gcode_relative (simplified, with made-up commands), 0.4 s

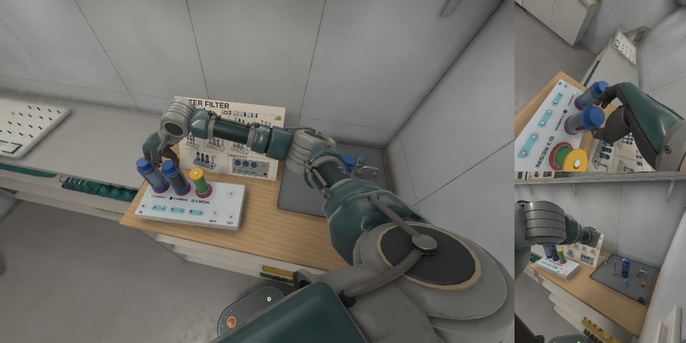R 591 51 217, 0 0 -100, 64 77 0, 42, tips 9 18 124, 25 73 125, 7 77 126, -10 43 56, -22 41 51. Base. Head -27 56. Camera 118 -35 738, 50 -25 -83, -45 -89 0

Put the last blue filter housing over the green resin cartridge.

G91 G1 X-1.0 Y-59.4 Z22.3 A0.0 B0.0 C0.0 S52.7
M100 (thumb) 2.8 0.0 0.1
M100 (index) -0.5 2.8 0.0
M100 (middle) -1.0 -0.5 -0.1
M100 (ring) 0.1 -1.8 7.7
M100 (little) 0.5 -2.1 7.6
